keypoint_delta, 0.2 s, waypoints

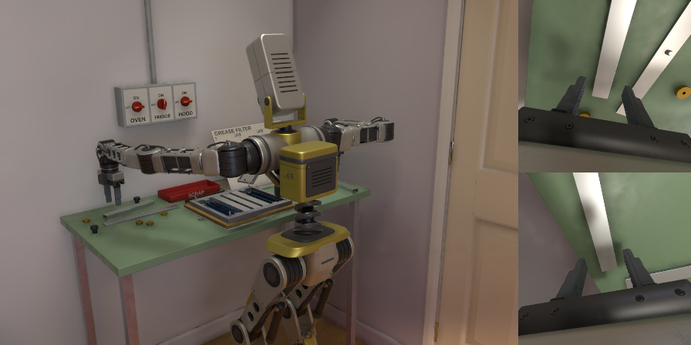R 315 592 2132, 0 100 0, -88 0 -47, 56. L -579 591 1760, 0 100 0, 75 0 -66, 56. Base. Camera 652, -1 27 96, 100 3 0

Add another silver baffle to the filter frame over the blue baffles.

R500500500 L500517499 B500500500
